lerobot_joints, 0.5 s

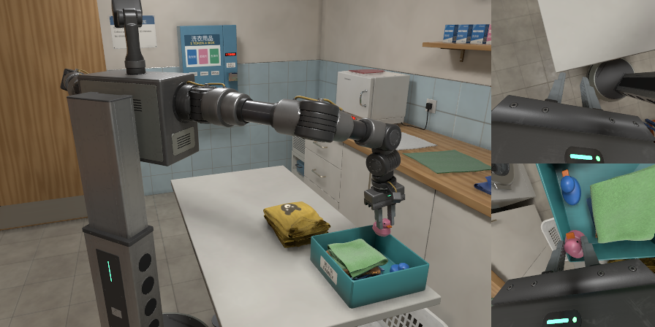R joints 85 105 -104 78 -63 2 18, 215 -799 951, 11 -11 -99, -71 69 -16, 30. L joints 96 64 -117 126 -42 -6 76, 437 277 981, 20 -43 -88, -93 -35 -4, 30. Torso joints 819. Base. Camera -912 -930 1533, 83 45 -34, 47 -88 -2
{"right_j1.pos": 85.5, "right_j2.pos": 104.6, "right_j3.pos": -104.3, "right_j4.pos": 77.6, "right_j5.pos": -63.3, "right_j6.pos": 2.5, "right_j7.pos": 18.5, "right_grip.pos": 27, "left_j1.pos": 96.0, "left_j2.pos": 63.6, "left_j3.pos": -116.6, "left_j4.pos": 126.1, "left_j5.pos": -42.5, "left_j6.pos": -6.5, "left_j7.pos": 76.1, "left_grip.pos": 27, "t1.pos": 819.4, "forward.pos": 0.0, "left.pos": 0.0, "turn_left.pos": 0.0}

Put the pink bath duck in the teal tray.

{"right_j1.pos": 85.2, "right_j2.pos": 103.9, "right_j3.pos": -107.1, "right_j4.pos": 77.1, "right_j5.pos": -60.4, "right_j6.pos": 3.2, "right_j7.pos": 19.0, "right_grip.pos": 23, "left_j1.pos": 96.0, "left_j2.pos": 63.6, "left_j3.pos": -116.6, "left_j4.pos": 126.1, "left_j5.pos": -42.5, "left_j6.pos": -6.5, "left_j7.pos": 76.1, "left_grip.pos": 27, "t1.pos": 819.4, "forward.pos": 0.0, "left.pos": 0.0, "turn_left.pos": 0.0}
